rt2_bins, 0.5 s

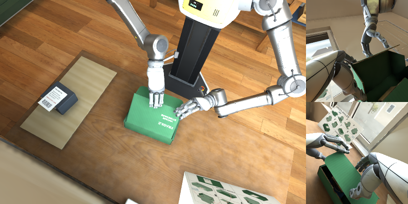R 582 -4 192, 7 4 -100, 87 49 8, 65, tips 12 10 134, 25 92 135, 6 91 135, -11 92 131. L 589 121 148, 79 -46 -40, -35 20 -91, 96, tips 10 3 135, 25 -109 136, 6 -109 135, -11 -106 132. Base. Camera 1013 120 989, -44 -14 -88, -45 89 9

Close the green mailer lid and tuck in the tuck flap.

0 130 127 102 146 99 128 96 128 128 128 128 128 128 128 128 128 128 128 128 125 150 140 137 141 125 27 128 128 128 128 129 128 128 128 128 128 128 128 128 128 128
